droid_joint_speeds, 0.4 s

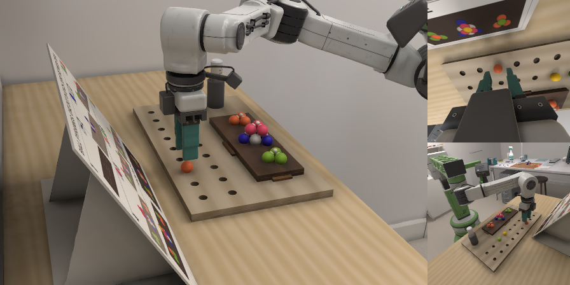R joints 16 106 -86 81 106 -96 53, 904 193 65, 0 0 -100, 23 -97 0, 35. Torso joints 197. Camera 953 1120 532, -10 -89 -44, -99 10 1

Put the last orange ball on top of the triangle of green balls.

[-0.01, -0.01, -0.01, 0.00, -0.01, 0.01, 0.00, 0.62, 0.000]
